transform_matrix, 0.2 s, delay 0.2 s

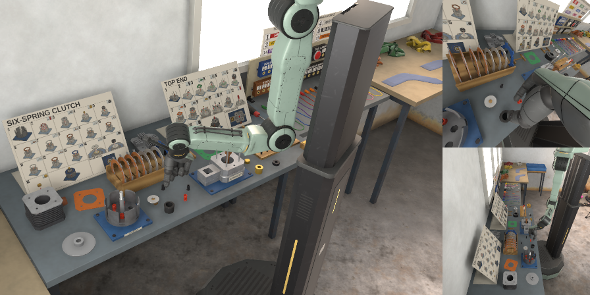R 356 195 130, 9 25 -97, 25 -94 -22, 14, tips 20 33 149, 20 80 150, 8 52 90, -13 48 80. Base. Camera -424 1201 1178, 41 -71 -58, -84 -54 8
matrix: 0.963 0.252 0.093 0.356 0.223 -0.944 0.245 0.195 0.150 -0.215 -0.965 0.130; gripper: 0.014; thumb: 0.020 0.033 0.149; index: 0.020 0.080 0.150; middle: 0.008 0.052 0.090; ring: -0.013 0.048 0.080
base: 0.000 0.000 0.000

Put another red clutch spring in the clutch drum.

matrix: 0.878 0.476 -0.047 0.334 0.477 -0.879 -0.004 0.134 -0.043 -0.019 -0.999 0.111
